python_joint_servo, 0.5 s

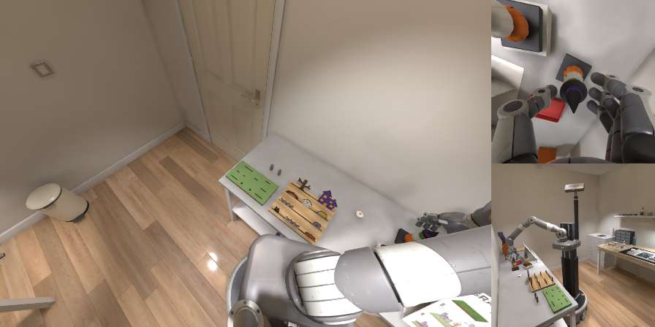R joints 68 59 14 74 -31 57 -61, 397 -579 147, 0 0 -100, 100 -7 0, 58, tips 0 -42 176, 30 40 178, 0 40 178, -30 40 178. Torso joints 902. Base. Camera 10 175 961, 56 14 -81, 25 -97 0
arm.servo_j([1.194, 1.034, 0.248, 1.284, -0.548, 0.997, -1.069])
arm.gripper.move(0.058)
arm.move_thumb(0.000, -0.042, 0.176)
arm.move_index(0.030, 0.040, 0.178)
arm.move_middle(0.000, 0.040, 0.178)
arm.move_ring(-0.030, 0.040, 0.178)
torso.move(0.902)
base.move(0.000, 0.000, 0.000)

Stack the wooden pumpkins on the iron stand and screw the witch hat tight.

arm.servo_j([1.293, 1.066, 0.422, 1.280, -0.766, 1.042, -2.030])
arm.gripper.move(0.059)
arm.move_ring(-0.030, 0.039, 0.178)
